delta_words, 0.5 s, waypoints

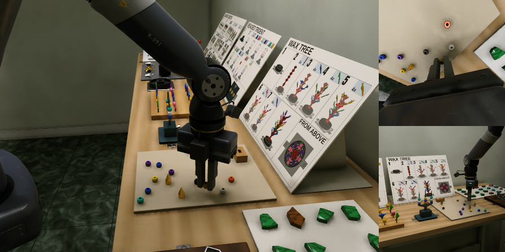R 31 379 524, 0 100 0, 89 0 -46, 12. Base. Camera 420, 0 43 90, 100 1 0

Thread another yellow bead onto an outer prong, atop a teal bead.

R left 29 up 54 away 96 close 12 B500500500
